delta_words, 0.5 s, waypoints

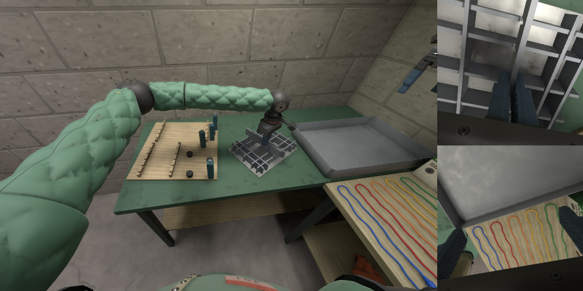R 689 218 501, 0 100 0, 100 0 3, 110. L 218 480 518, 0 100 0, -79 0 -61, 5. Base. Head -2 43. Camera 568, 0 69 72, 100 1 0

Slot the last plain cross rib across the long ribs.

R right 0 L down 14 tipaway 0 close 5 B500500500
